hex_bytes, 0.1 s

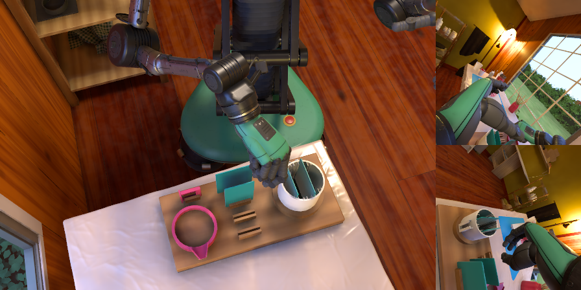R 64 801 321, -14 91 -39, 83 -11 -55, 10, tips 15 34 124, 23 60 125, 6 59 125, -10 40 66, -21 39 59. L 303 573 443, -92 13 -36, -34 17 93, 96, tips 15 12 123, 21 -106 124, 4 -106 125, -13 -107 122, -28 -104 102. Camera 1716, -3 90 44, 100 3 0

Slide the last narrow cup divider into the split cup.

7C87C981589F830923E2E800800800800800800800800800800800800800800800800800800800800800000800800800800800800800800800800800800800800800
